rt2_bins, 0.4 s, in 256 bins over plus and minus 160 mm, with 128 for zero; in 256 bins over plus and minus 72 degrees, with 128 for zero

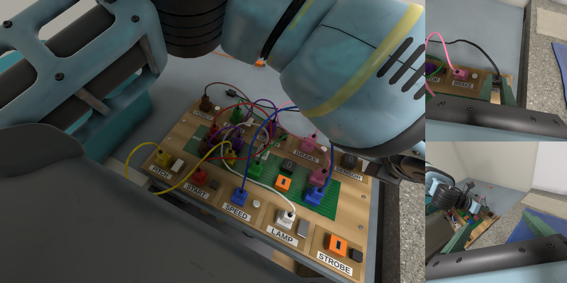R 413 -353 1100, 59 70 -40, 77 -64 1, 110. L 508 -129 941, 61 1 -79, -1 -100 -2, 17. Base. Head 28 55. Camera 190 34 1263, 51 27 -82, 47 -88 0

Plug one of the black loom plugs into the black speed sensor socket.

0 128 128 128 128 128 128 0 126 127 124 128 128 128 255 128 128 128 128 128
